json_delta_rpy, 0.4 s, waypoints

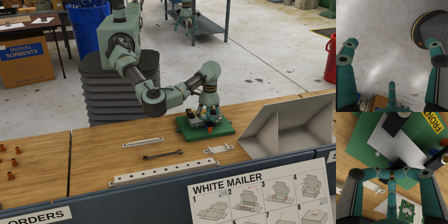R 439 -370 69, -1 0 -100, 91 42 0, 8, tips 0 -12 132, 10 6 132, -11 6 132. L 376 476 235, 0 0 -100, 0 -100 0, 142, tips 0 82 147, 71 -41 147, -71 -41 147. Base. Camera 292 -1484 788, -3 86 -52, 100 1 -3

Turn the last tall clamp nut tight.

{"right": {"position": {"x": -0.5, "y": 0.3, "z": 1.0}, "rotation": {"roll": 0.0, "pitch": 0.0, "yaw": -8.8}, "grip": 0.07, "thumb": {"thumb_x": 0.0, "thumb_y": -1.6, "thumb_z": 0.0}, "index": {"index_x": 1.6, "index_y": 0.5, "index_z": 0.0}, "middle": {"middle_x": -1.6, "middle_y": 0.6, "middle_z": 0.0}}, "left": {"position": {"x": -0.1, "y": 0.0, "z": 0.1}}, "base": {"forward": -0.2, "left": 0.0, "turn_left": 0.0}}
